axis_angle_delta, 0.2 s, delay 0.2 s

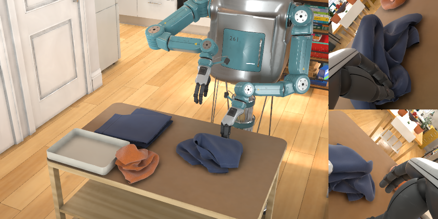R 436 -79 1003, 0 0 -100, 100 0 0, 60, tips 15 9 124, 21 84 125, 4 84 126. L 446 48 841, 1 0 -100, -99 17 -1, 0, tips 15 -43 125, 21 -58 126, 4 -56 126. Base. Camera 2005 471 1829, -80 -37 -47, -42 91 0

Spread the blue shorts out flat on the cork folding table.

right position: 0.0 0.0 0.0; gripper: 6.0; thumb: 0.0 0.0 0.0; index: 0.0 0.1 0.0; middle: 0.0 0.0 -0.1
left position: -0.1 1.4 4.0; rotation: -0.02 -0.12 -0.99 1.3; thumb: 0.1 -1.7 -0.6; index: 0.0 1.1 -0.3; middle: 0.0 0.7 -0.3
base: 0.0 0.0 0.0
